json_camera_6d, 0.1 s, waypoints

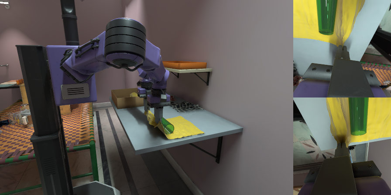R 55 107 738, 1 96 27, 95 -9 31, 3. L 2 64 896, 1 97 26, -95 9 -31, 3. Base. Camera 1191, -1 -97 -26
{"right": {"position": [0.055, 0.107, 0.738], "rotation": [-0.323, -0.251, 0.913, 0.946, -0.091, 0.310], "gripper": 0.003}, "left": {"position": [0.002, 0.064, 0.896], "rotation": [0.326, 0.241, -0.914, -0.945, 0.090, -0.313], "gripper": 0.003}, "base": [0.000, 0.000, 0.000]}

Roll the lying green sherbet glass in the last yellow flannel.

{"right": {"position": [0.074, 0.098, 0.742], "rotation": [-0.322, -0.245, 0.914, 0.947, -0.095, 0.308], "gripper": 0.005}, "left": {"position": [0.022, 0.055, 0.900], "rotation": [0.327, 0.241, -0.914, -0.945, 0.090, -0.314], "gripper": 0.006}, "base": [0.000, 0.000, 0.000]}
